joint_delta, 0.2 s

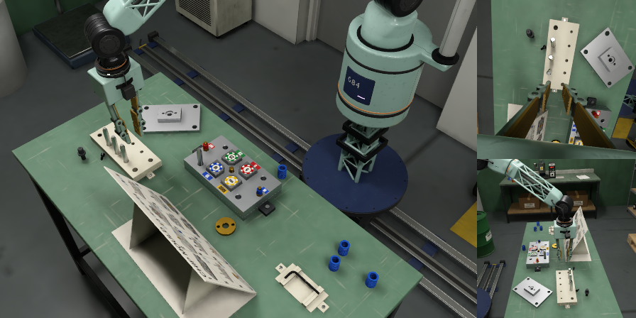R joints 15 52 73 1 56 74, 941 -245 163, -2 1 -100, -100 0 2, 34. Torso joints 167. Base. Camera 1390 741 1198, -44 -50 -75, -74 67 -1

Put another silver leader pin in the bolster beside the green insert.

R510522462496505493500 B500500500
